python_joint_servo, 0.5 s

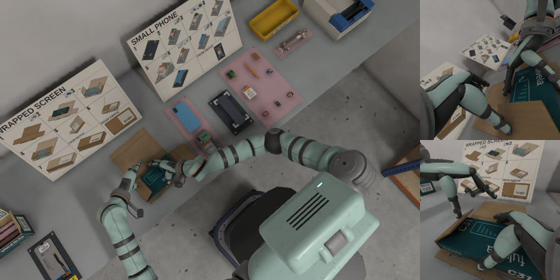R joints 54 9 -58 81 26 -56 115, 508 169 799, 1 71 -71, 100 -5 -3, 81, tips 1 -2 103, 20 105 96, 5 90 104. L joints 31 40 -10 91 101 -68 -22, 559 210 845, 18 -34 -92, -58 72 -38, 61, tips 12 13 102, 13 -85 105, 5 -37 62. Torso joints 214. Base. Camera 247 136 1984, 19 -17 -97, -69 -72 0
right.servo_j([0.936, 0.158, -1.018, 1.422, 0.453, -0.980, 2.002])
right.gripper.move(0.081)
right.move_thumb(0.001, -0.002, 0.103)
right.move_index(0.020, 0.105, 0.096)
right.move_middle(0.005, 0.090, 0.104)
left.servo_j([0.543, 0.702, -0.176, 1.581, 1.761, -1.178, -0.381])
left.gripper.move(0.061)
left.move_thumb(0.012, 0.013, 0.102)
left.move_index(0.013, -0.085, 0.105)
left.move_middle(0.005, -0.037, 0.062)
torso.move(0.214)
base.move(0.000, 0.000, 0.000)

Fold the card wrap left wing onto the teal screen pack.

right.servo_j([0.927, 0.144, -1.022, 1.401, 0.419, -0.964, 2.010])
right.gripper.move(0.073)
right.move_thumb(-0.002, 0.011, 0.103)
right.move_index(0.020, 0.106, 0.096)
right.move_middle(0.003, 0.076, 0.105)
left.servo_j([0.549, 0.650, -0.229, 1.627, 1.447, -1.097, -0.008])
left.gripper.move(0.055)
left.move_thumb(0.014, 0.007, 0.104)
left.move_index(0.013, -0.089, 0.103)
